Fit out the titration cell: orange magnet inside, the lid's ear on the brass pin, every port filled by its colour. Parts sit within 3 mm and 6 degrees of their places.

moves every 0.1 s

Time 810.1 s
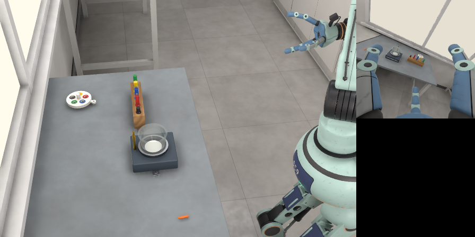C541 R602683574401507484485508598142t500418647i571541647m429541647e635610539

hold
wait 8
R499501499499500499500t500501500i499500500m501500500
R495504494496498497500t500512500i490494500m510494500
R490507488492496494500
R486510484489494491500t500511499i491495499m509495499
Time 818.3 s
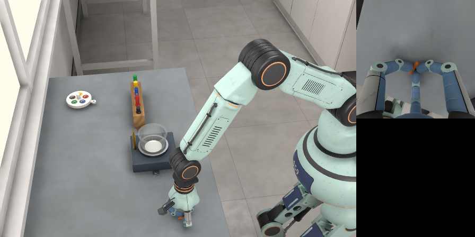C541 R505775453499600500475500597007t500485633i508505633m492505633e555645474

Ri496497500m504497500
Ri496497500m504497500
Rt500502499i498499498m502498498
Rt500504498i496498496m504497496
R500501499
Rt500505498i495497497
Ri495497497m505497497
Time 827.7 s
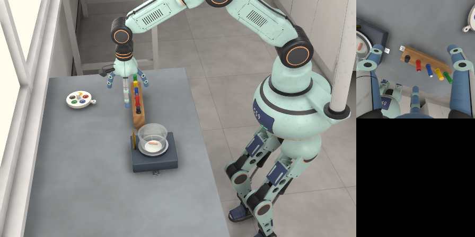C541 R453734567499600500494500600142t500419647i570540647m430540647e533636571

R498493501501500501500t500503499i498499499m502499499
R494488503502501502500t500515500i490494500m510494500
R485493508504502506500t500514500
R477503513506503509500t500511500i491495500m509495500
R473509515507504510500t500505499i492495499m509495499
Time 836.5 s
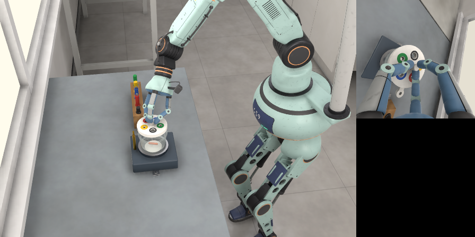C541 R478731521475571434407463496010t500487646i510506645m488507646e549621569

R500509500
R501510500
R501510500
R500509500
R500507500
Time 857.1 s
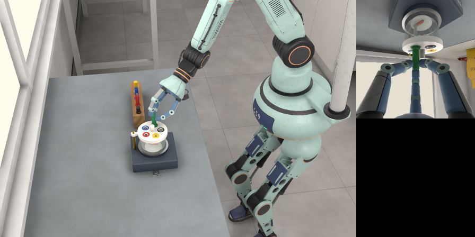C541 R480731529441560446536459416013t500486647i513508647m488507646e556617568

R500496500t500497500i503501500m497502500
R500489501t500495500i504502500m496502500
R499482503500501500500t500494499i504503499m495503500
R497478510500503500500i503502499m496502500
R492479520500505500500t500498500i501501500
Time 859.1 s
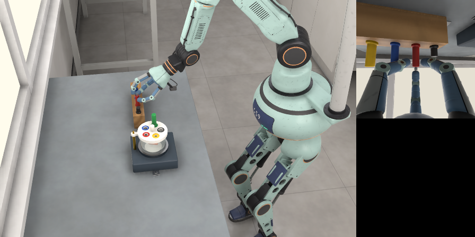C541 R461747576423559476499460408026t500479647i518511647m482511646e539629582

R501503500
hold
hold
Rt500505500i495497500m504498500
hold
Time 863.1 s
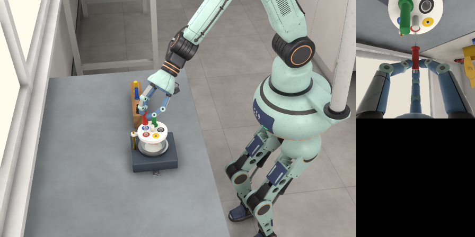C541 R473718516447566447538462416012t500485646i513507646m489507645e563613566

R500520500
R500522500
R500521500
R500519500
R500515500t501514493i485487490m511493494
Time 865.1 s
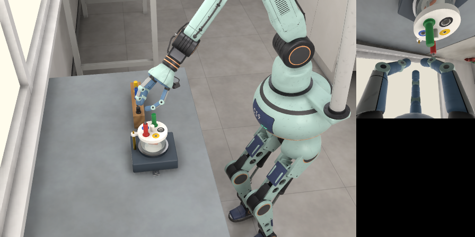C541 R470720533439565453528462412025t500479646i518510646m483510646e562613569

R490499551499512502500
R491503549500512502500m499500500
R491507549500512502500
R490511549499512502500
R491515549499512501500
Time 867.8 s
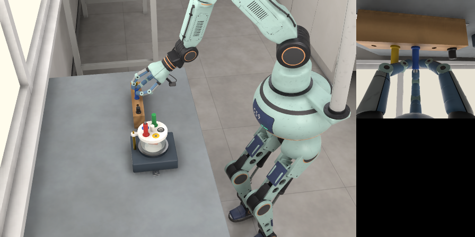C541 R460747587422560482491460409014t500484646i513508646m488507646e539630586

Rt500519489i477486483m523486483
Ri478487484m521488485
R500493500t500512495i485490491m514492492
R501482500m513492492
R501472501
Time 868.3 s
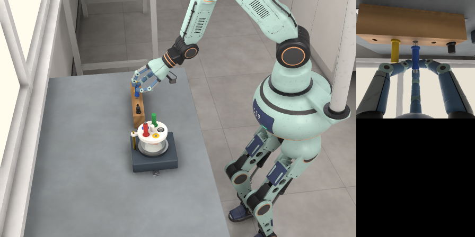C541 R460744587422560482491460409012t500485646i513507646m489507645e541627586

R500465501t500512494
R500463495
R502465487500498500500
R505471474501496499500t500513493i484489490m514491492
R508479460501494498500t500515492i482488488m516490490
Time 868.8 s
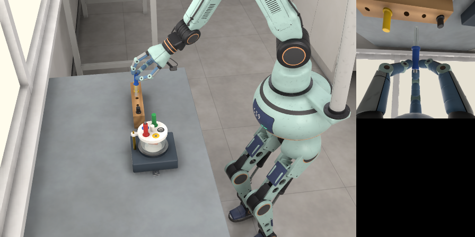C541 R462724579423560479494461408012t500485646i512507646m489506645e556616581

R509483451500492498500t500512494i485490491m512492493
R510484448500491498500
R510485449501492498500t500514492i483488489m515491491
R510486449501492498500t500513493i485489490m514492492
R510485448500491498500i486489491m512492493
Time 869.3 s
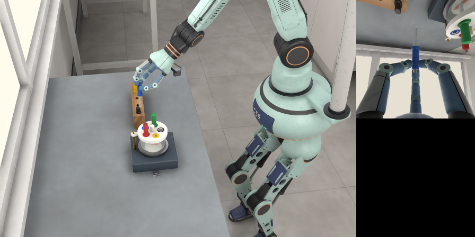C541 R466717553428563470505463407012t500485646i513507646m489506645e567611573

R510485448500491498500i485488490m513491492
R510486450501492498500t500515492i482487488m515490490
R509488452501492498500t500512494i486489491m512492493
R507496462500494499500t500514492i483488489m514491491
R504509477500496499500t500513493i486489491m512492493
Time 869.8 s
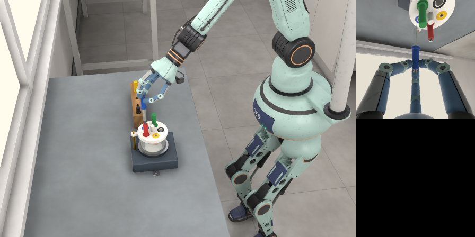C541 R472711526435566461517464409012t500485646i513507646m489506645e572609568

R502513490
R500507497
hold
hold
R501505500499500501500
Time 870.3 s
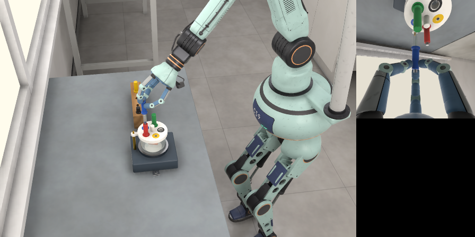C541 R472714524436566460518463409012t500485646i513507646m489506645e569610567

R501509500500500502500
R500510500
R500511500500500501500
R500516500
R500521501
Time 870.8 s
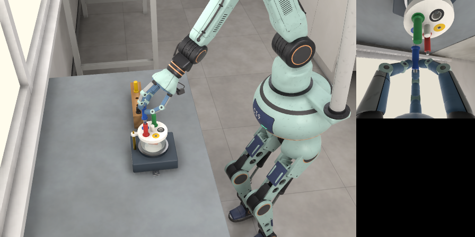C541 R472721524435565460519463409012t500485646i513507646m489506645e565612565

R500522500
R500521500
R501519500i486488490m511492493
R500516500
R500509500
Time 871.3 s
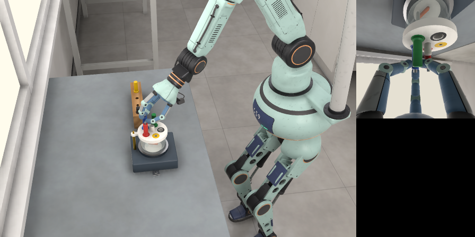C541 R472731524435565460519463409012t500485646i513507646m489506645e557617563

hold
hold
hold
R500499500t500510495i490491494m508494496
Rt500503498i496497498m503498498
R500498500t500499500i501501500m499501500
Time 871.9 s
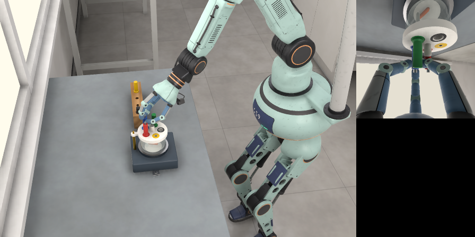C541 R472731524435565460519463409013t500484646i513507646m489506645e557617563

R500496500t500497500i503502500m497502500
R500489500t500497500m497502500
R500481501
R499476505500501500500t500499500i502501500m497502500
R498477513500503501500m497502500
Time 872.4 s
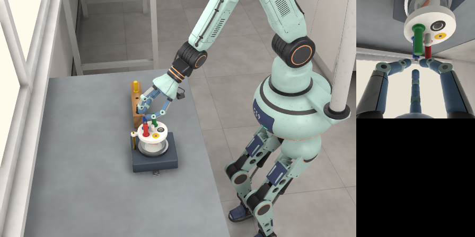C541 R472724525435565461519463409020t500480646i516509646m485508645e562614565

R495488528500507501500t500499501m497502501
R492501541499510501500i501501500
R490509549499511501500
R490512551500512501500i501501501
R490512550500512502500
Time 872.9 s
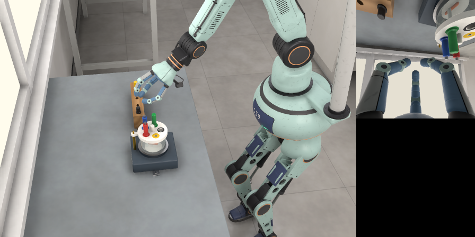C541 R468723544429563470506463407025t500479647i517510646m483510646e562613570

R490512551499512502500
R490512552499512501500
R490512551500512501500
R490512551500513502500
R490512551500513502500
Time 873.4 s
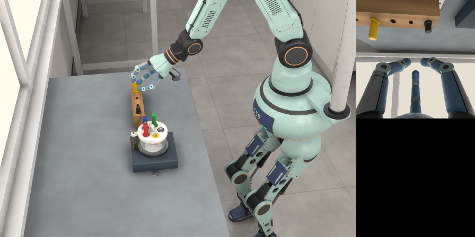C541 R462730575421561487484461409025t500479647i518511647m482510646e554617577

R491513550500512501500
R491515547500511501500
R493520536500509501500
R496523521500506501500
R498522509
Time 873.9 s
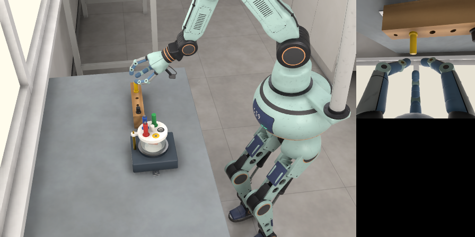C541 R459738596419559500470460413025t500479647i518511647m482510646e544625584

R499518503
R500514500
R501512500
R500508499
hold
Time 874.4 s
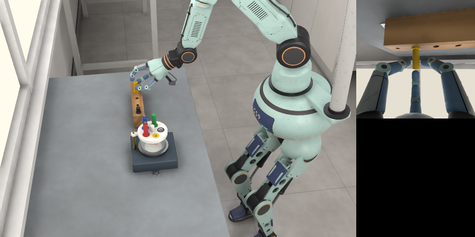C541 R458747598419559501469460414025t500479647i518511647m482510646e538630585

hold
hold
Rt500506500i495497500m504498501
R500499500
Rt500506500i495497500m504498500
Rt500506499i494497499m506497499
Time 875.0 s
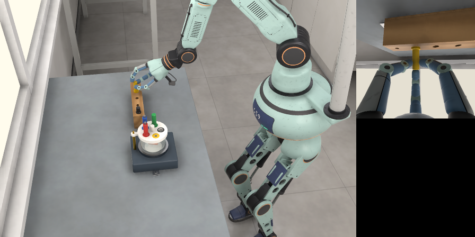C541 R458747597419559501469460414018t500484647i515509647m485509647e539630585

Rt500501499i499499499m506497499
Rt500505497i493496496m506496497
Rt500512494i484490490m514491491
R500500500t500515492i481489488m517490488
R500493500i482489489m516491490
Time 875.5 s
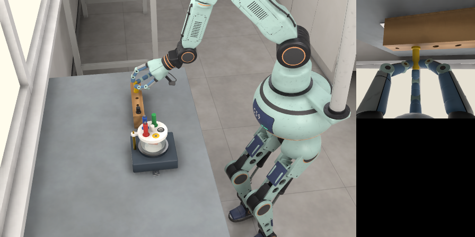C541 R458747597419559501469460414012t500486646i513508646m488507646e539630585

R500482500t500514493
R500472500
R500465500
R501462496
R503463489500499500500
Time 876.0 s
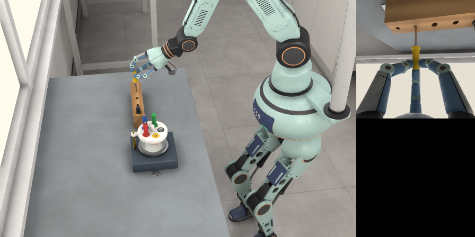C541 R458732597419559501469460414012t500486646i513508646m489507646e550620583

R507466478500497500500
R511470465500496501500i484488490m511494494
R513472456500495501500
R513473454500495501500
R513473453500494501500t500515492i483486487m513493491
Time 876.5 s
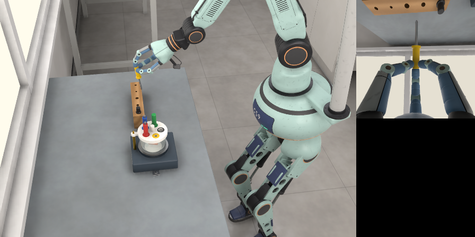C541 R464715578418558496476460412008t500487646i511508646m491505645e568610575

R514475452499494501500t500516492i482485487m514492491
R514478451499494501500t500518490i480483484m516491489
R515481451500494501500i479483483m517491488
R515484449500494501500
R515487447499494500500i479482483
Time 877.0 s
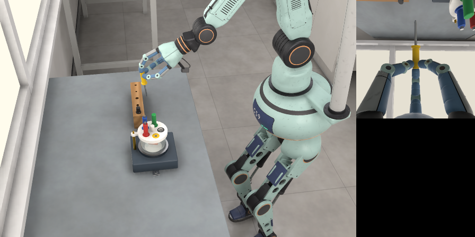C541 R472704551418556487486459410008t500488646i512508646m492505645e582606572

R515490447499493501500
R515493448500493501500
R515495446500494501500
R515497448499494501500
R513508457499495500500
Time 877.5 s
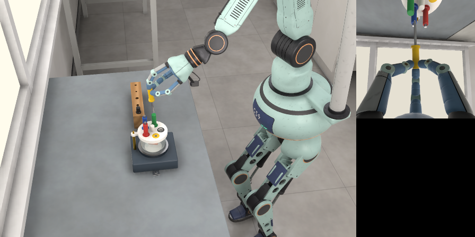C541 R480700521420555477497458409008t500488646i512507646m492505645e583605569

R508526474499497500500
R503534487500498500500t501519489i479481483m516491489
R500530495
R500519499
R501509501
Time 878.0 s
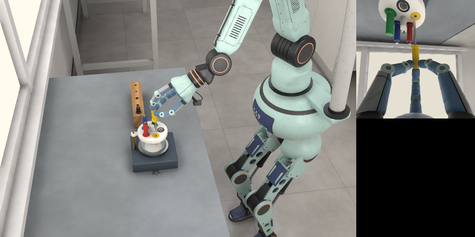C541 R482714513420555475500458409008t500488646i512507646m492505645e573610561

hold
Rt501519489m515491490
hold
R500500501498500502500
R502501502496500505500
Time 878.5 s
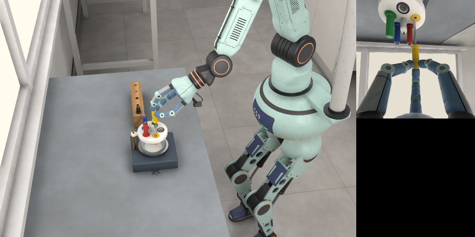C541 R483714514419553474501456410008t500488646i512507646m492505645e573610560

R503504502495500505500t501519489i479480482m514491491
R502506501496500504500
R501509500
R500511500
R500514500
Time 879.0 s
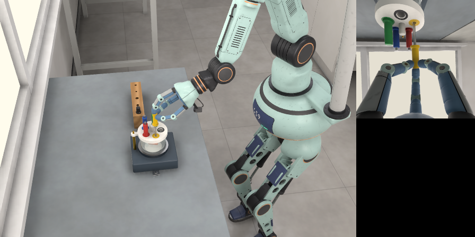C541 R483719514417547471503452412008t500487646i512507646m492505645e569612558

R500518501t501519488m513492491
R500520500t501519489
R500521500t501519488
R500519500t501519489m512492492
R500517501t501519489
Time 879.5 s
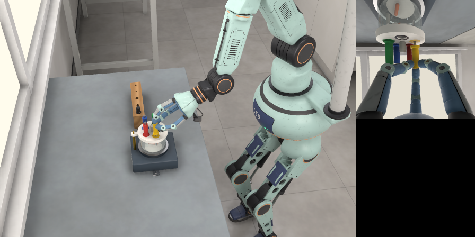C541 R483729514417547472503452412008t500488646i512507646m492505645e561618552

R500511501t501519489
Rt501519489
Rt501519489
Rt501519489m511493493
Rt502519489i479480482
Rt501510495i488490492m506496497
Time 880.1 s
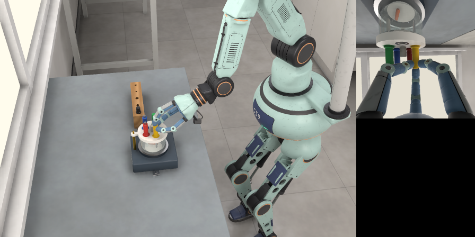C541 R483731514417547472503452412008t500488646i512507646m492505645e558620550

R500499500t500499500i499500500m501500500
R500498500t500498500i502501500m498501500
R500498499t500496500i504502500m496502500
R500493500t500494499i505503499m492504500
R500486501t500494500i505503500m492504501
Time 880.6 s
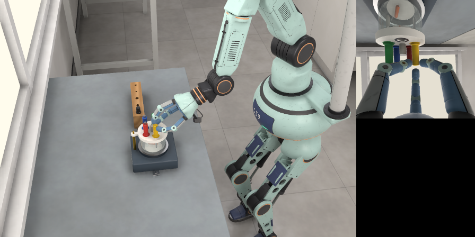C541 R483729514417548472503453412019t500481646i517509646m487508645e560619551

R498481506500502500500t500496500i503502500
R495479513500505499500t500499501m497502501
R490483524501508498500
R484490536501511497500
R481498542501513496500
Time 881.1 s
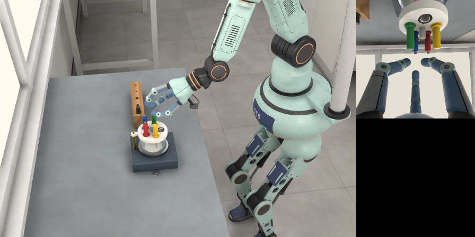C541 R478721527415551483489453412026t500479647i519511646m483510646e566613559

R480504544501515496500
R481510544502515497500m499500500
R482517542502514497500
R482523540501514497500
R483528539501513497500
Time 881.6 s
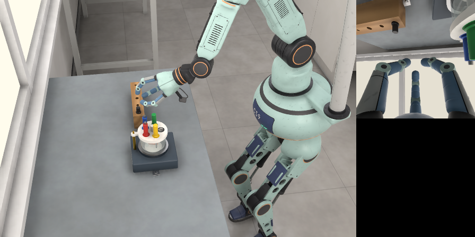C541 R469728549417556504466456417026t500479647i519511646m482510646e559616561

R485530535501511497500
R487533530501510497500
R491533521501508498500
R496531510
R499526503
